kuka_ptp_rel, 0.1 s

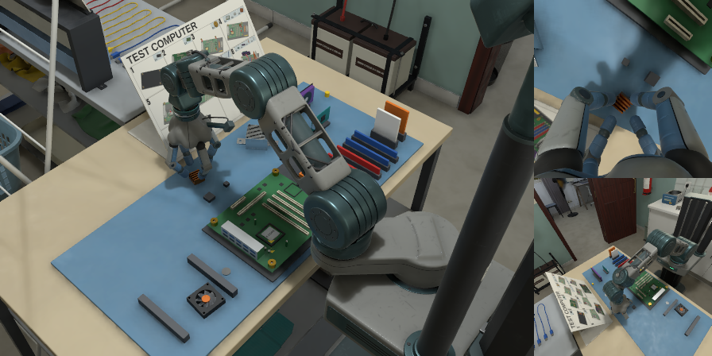R joints -44 50 48 73 -1 62 -81, 641 70 54, -7 2 -100, 24 97 0, 41, tips 0 -30 157, 30 0 157, 0 30 158, -30 0 157. Torso joints 575. Base. Camera -167 724 1070, 46 -52 -72, -75 -66 1

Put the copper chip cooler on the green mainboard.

PTP_REL {A1 -0.44, A2 0.16, A3 0.49, A4 0.50, A5 0.66, A6 -1.30, A7 0.12}
GRIP(41.2)
